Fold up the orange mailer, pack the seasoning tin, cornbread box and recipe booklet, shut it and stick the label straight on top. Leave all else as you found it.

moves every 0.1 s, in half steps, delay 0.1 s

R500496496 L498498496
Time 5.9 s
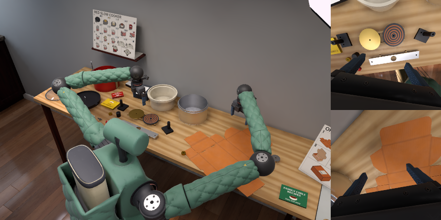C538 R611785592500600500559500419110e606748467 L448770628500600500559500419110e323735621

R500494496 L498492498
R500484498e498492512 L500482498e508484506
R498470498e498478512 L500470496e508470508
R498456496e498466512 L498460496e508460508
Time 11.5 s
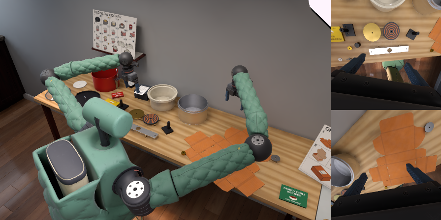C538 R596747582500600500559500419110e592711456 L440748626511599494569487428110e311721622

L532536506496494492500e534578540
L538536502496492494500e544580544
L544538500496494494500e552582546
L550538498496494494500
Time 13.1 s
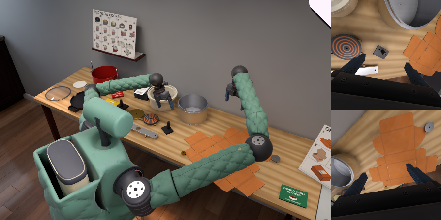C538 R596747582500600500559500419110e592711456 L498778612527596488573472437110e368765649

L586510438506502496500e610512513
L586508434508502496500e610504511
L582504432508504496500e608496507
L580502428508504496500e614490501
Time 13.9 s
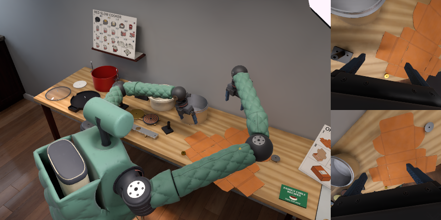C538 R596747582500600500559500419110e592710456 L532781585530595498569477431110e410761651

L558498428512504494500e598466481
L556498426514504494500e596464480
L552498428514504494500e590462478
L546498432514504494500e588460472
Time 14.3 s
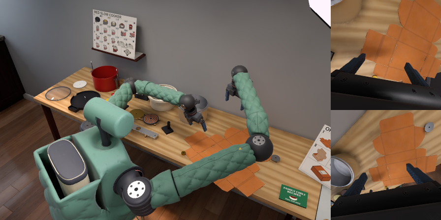C538 R596747582500600500559500419110e592710456 L546782568534594508566482427110e436750647

L542498436514504494500e580460472
L540498438514504494500e578462470
L536498442514504494500e572460468
L530502446514504494500e564458468
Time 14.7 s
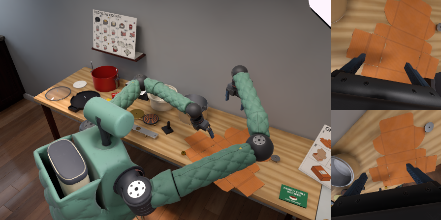C538 R596747582500600500559500419110e592710456 L554782556538591515563487424110e448743642

L528502448514502494500e562458466
L526500454512502494500e556464466
L522498458512504494500e550468468
L518500462512504494500e544468470
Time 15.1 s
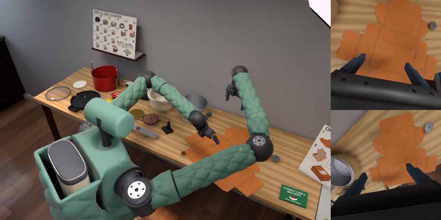C538 R596747582500600500559500419110e592710456 L560783546542588524562492422110e462732635

L516500466512504494500e542470468
L514502468510502494500e536472472
L512500474510502494500e532474472
L510500476508502496500e528478476
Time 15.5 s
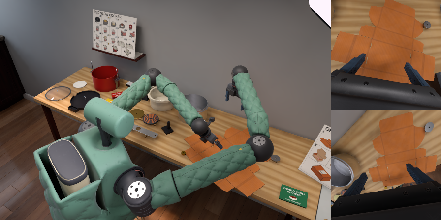C538 R596747582500600500559500419110e592710456 L564784539546583530560496420110e470724628

L510500482508502496500e524488480
L508500484506502496500e520488482
L504498486506502496500e516488484
L502498490e512494488
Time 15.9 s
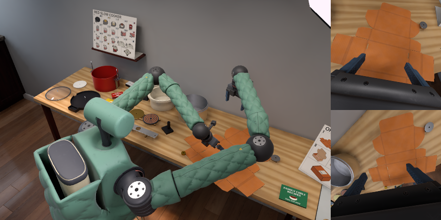C538 R596747582500600500559500419110e592710456 L566785535550580534558499419110e477717622

L502498492504500498500e510500492
Le506504496
L498498498
L498498498
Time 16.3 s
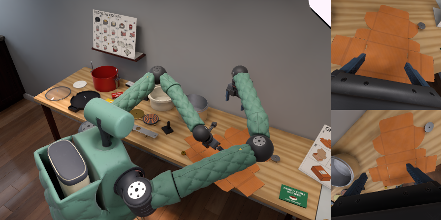C538 R596747582500600500559500419110e592710456 L567785534550579536558500419110e478715620

hold
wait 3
L496496500
L494494500
hold
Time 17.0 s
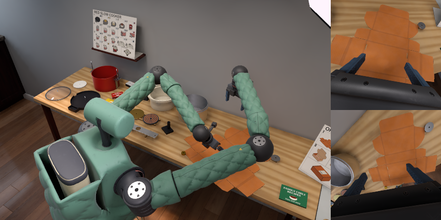C538 R596747582500600500559500419110e592710456 L567785534550579536558500419110e478715620

hold
R500502492500500500482 L498502498500500500473
R520528456 L504524490
R542556418500500500464e528542430 L510550482500500500460e526538488
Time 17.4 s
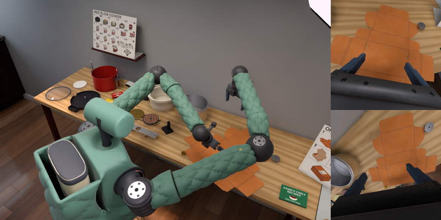C538 R597748581500600500559500419108e592711456 L567785534550579536558500419109e478715620

R555570396e530548410 L514568474500500500468e532546484
R555572392500500500482e526548408 L516570474500500500460e534550480
R551572394e520550408 L512570476500502500473e532554482
R549570398500502500481e516550412 L508562482500502500467e524550486
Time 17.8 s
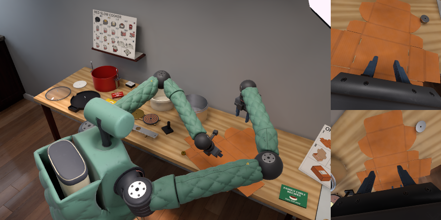C538 R609764558500600500559500419054e599721430 L570800529550579536558500419028e486725616

R549572396e510550412 L506558486e524548486
R553578388e506552406 L506556488e522546486
R553582392e502552414 L502540492e514536490
R551588398e498550420 L498526498
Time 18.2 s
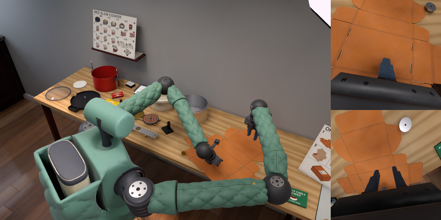C538 R621781535500600500558500419035e600730407 L572813526550579535557500418000e490733613

R540586418e498548444 L498514500
R534586432e496544454 L496512502
R528594442 L496510502
R526602446 L496514502
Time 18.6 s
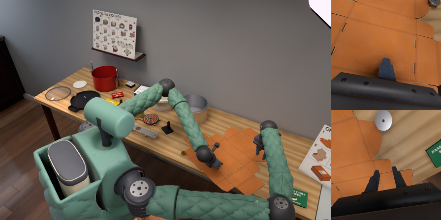C538 R629798520500600500558500419035e599736397 L573816525550579535557500418000e491734613

R516562470
hold
hold
hold
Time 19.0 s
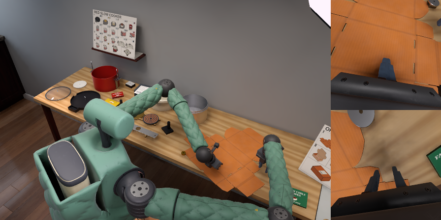C538 R633812512500600500558500419035e598743391 L573816525551578536557500418000e490735613

hold
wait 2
R494492502
hold
hold
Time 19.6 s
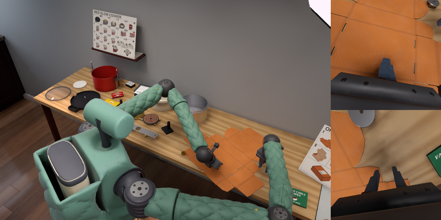C538 R633812512500600500558500419035e598743391 L573816525551578536557500418000e491735613

hold
L496516500
L496518504
L496520520
L498520534
L498520534
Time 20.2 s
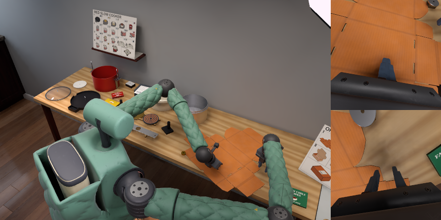C538 R633812512500600500558500419035e598743391 L572816526551578535557500418000e489735615

L500520524500498502500
hold
hold
hold
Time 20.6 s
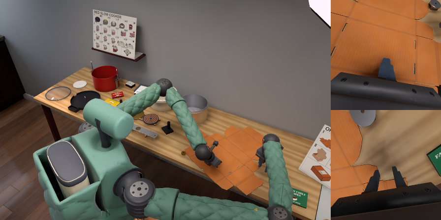C538 R633812512500600500558500419035e598743391 L572816529552578534557498418000e487735616

R498514494500502500500
R496530490
R496530494
R494520504e502508510
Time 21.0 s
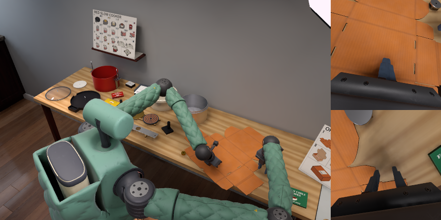C538 R632815511500600500557500418035e598744391 L572816529552578535557499418000e487735616

R490510512e504500518
R488500514e504502520
R488492512
R490484510
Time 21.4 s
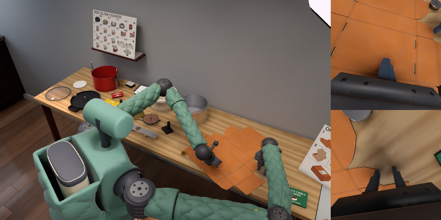C538 R632818512500600500557500418034e598744392 L572816529551578535557499418000e487735616

R488472508
R486462510
R484458514
R482460518
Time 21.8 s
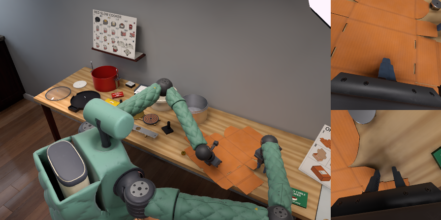C538 R631812514501600500557499418034e599742393 L572816529551578535558500418000e487735616

R478464520
R478468522
R478472524
R480478520504498504500
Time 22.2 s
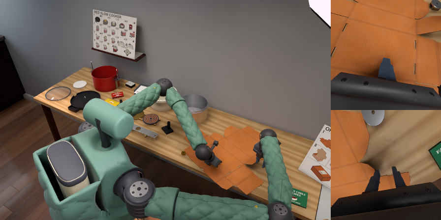C538 R628805517501600500557500418034e599740395 L572816529551578535558499418000e487735616

R488486510520498514500e496512480
R496498498540500528500e492538446 Le504508498
R500526496558500542500
R498546502566500546500
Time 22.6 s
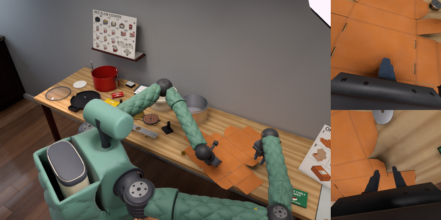C538 R626803519486597520555524420035e597747385 L572816529551578535557499418000e488734615

R490540512562500542500e482584454
R484514524554500536473
R476502532538500526500
R476498532522500516500
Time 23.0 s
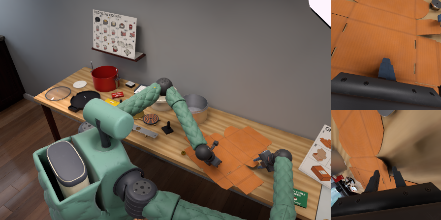C538 R624811523461573556542568440034e593761377 L572816529551578535558500418000e487734616

R484496522512500508500
hold
hold
hold
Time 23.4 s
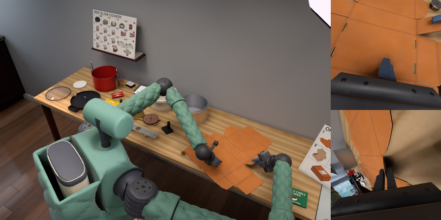C538 R622811526457567561538574445007e593764378 L572816529551578535557499418000e488734616

hold
hold
R492494506504490488500
R484488510510478478500
R478482506516466470500
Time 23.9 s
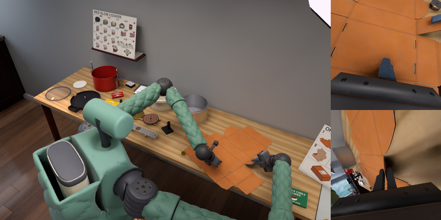C538 R620810527458568560548573451008e593764378 L572816529551578535557500418000e488734616

R480482496520460464500e500504502
R478484490522456460497e498500494
R474484488526450456500e496508492
R474486488530442452500e496512494
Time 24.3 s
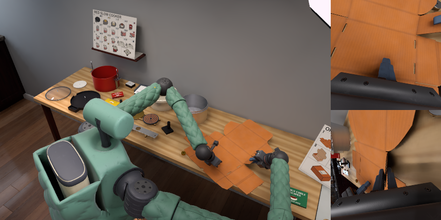C538 R617807525461571558579558482009e592763375 L572816529551578536558500418000e488734616

R474488488532436450500
R478492486538426446500
R482494488540420442500
R486496492536428448493e498520504
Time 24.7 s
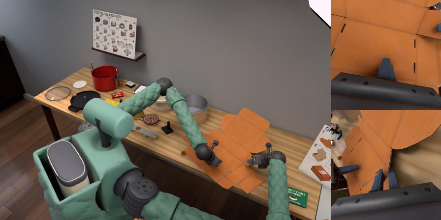C538 R614806522462572558591520536014e590767372 L573816530551578536558500418000e488734616

R488494496528442458493
R488492498524448464500
R486492500524448462500
R480490500530438454500
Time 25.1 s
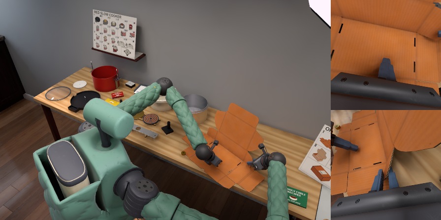C538 R614806520461572558577490563014e590768371 L572815530551578537558500419000e488733616

R472490500536426446500e500518510
R464492500536426450500e500516508
R460496502530436458500
R464500498522450466500
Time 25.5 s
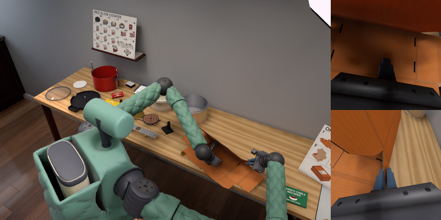C538 R610805520462572558531451581007e589770369 L572816530551578537558501418000e488733616

R478502494516464476506
R486504494510478486500
R492502496502492496500
R506500502488518516500
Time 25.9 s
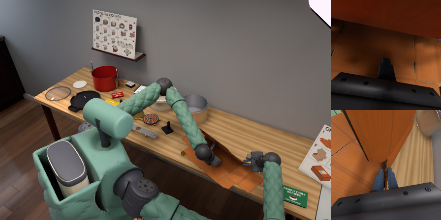C538 R607805519461572557505439579014e588772368 L572816530551578536558500418000e488734616

R520496510474544538500
R526498510462566554500e512490524
R526502508456576560523e512484522
R520504502462568552500e508488514
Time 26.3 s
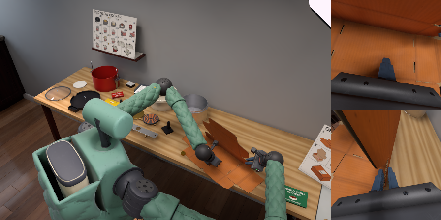C538 R611805520460572557549464580023e589771370 L572816530551578536558500418000e488734616

R512500500468556544500e506490510
R508498496472550540500e506490510
R506498494472550538500 L502516502
R512496478470554542500 L500504500
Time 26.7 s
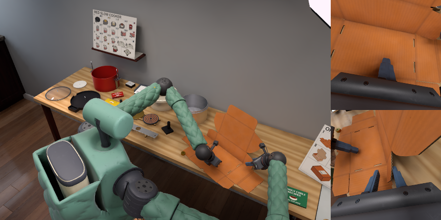C538 R614806520460572557586508550036e590767371 L572816530551578536558500418000e488734615

R516492458470554542500 L498490500496500502500
R518486440480534526500 L500484506482502502500
R508484434494508506491 L498484514468504504500
R476490440500482482500e484486462 L496486520460504506500
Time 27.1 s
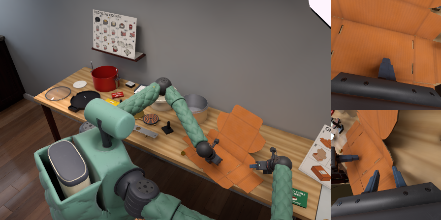C538 R618805508460572556592531524036e587764362 L573814531549584526557492418000e482736621

R444498446502464462482e484482464 L498488520458506506500
R424502450500454454500e484484466 L502492518458506506500
R418506452496454456491e484490468 L508496516460506506500
R410508462486468466500e492490484 L512500516462508508500
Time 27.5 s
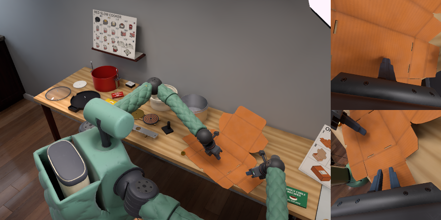C538 R606805499467582547587507548009e583760354 L573813535545589501555473421000e471741630

R398510473474482472491e502490500 L516502516462512508500
R380510483466492474500e514492520 L518506516462514508500
R370510491464498476500e524500542 L520506516464514506500
R374512503466500476500e536506568 L520506516464514506500
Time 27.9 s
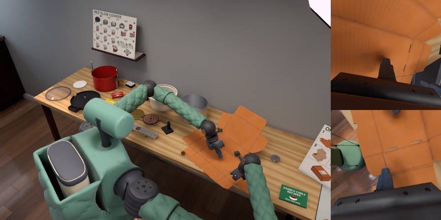C538 R579808493484596523582500558000e583757354 L578814538538587469550453428000e460752636

R382514515468500478500e546510596 L518504512466512506500
R390518533470500480500e555516626 L512502508478506502500
R402516545474500482500 L504498504492502500500
R438510532484500490500
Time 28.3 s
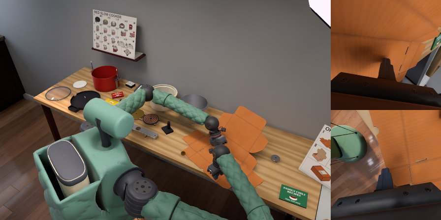C538 R557812498499600502582499558000e594759377 L581815541533582453548442433000e458760637

R476500512 L496496498
hold
hold
hold
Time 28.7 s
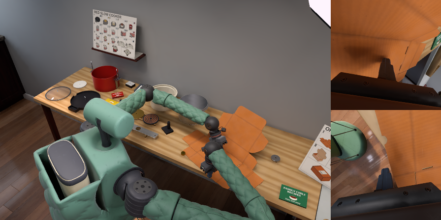C538 R554812500500600500582500558000e595759381 L581815540533582453548443433000e458760637

hold
R498500504 L498500504
hold
L496498500
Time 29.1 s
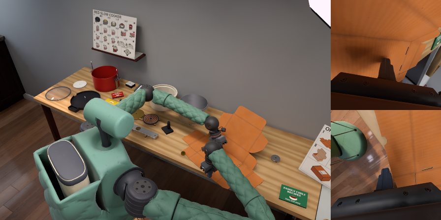C538 R554812500500600500582500558000e595759382 L581815541533582453548443433000e458760637

R496498500 L496498500
hold
hold
L492502504500496500500
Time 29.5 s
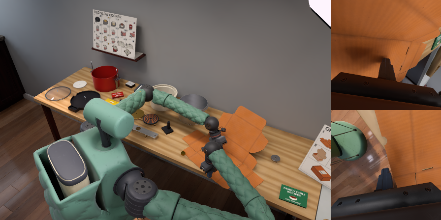C538 R554812500500600500582500558000e595760382 L580815541533582453548443433000e458760637

L488508506500492500500
L490510504500492500500
L494512500
L496514500
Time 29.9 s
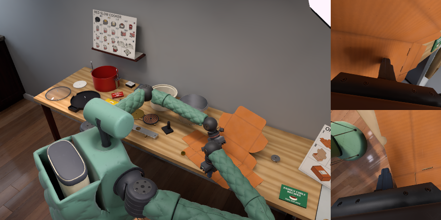C538 R554812500500600500582500558000e595760382 L579816541536582455550442436000e456760638

R500498500 L498516500
R508498494 L512516500
R516498488500498500500 L526516498
R520498484 L536514488e542506476
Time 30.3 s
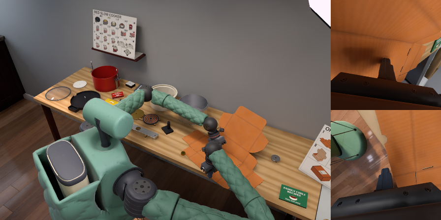C538 R555812499500600500581500558000e595760381 L581817542536582454550442436000e456761637

R522498482500498500500 L534514480
R520498482500498500500 L532514468
R520496482500496500500 L526514464
R518496482 L524514460
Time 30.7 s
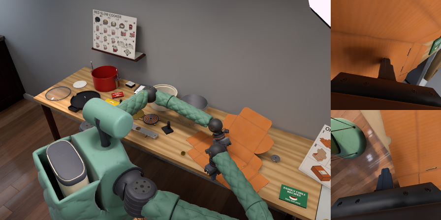C538 R559812496500600500580500560000e593759375 L587817538535582455551443435000e463760633

R518496482 L522514462
R518496482500498498500 L510514476
R516496484 L496516492
R508496490498498500500
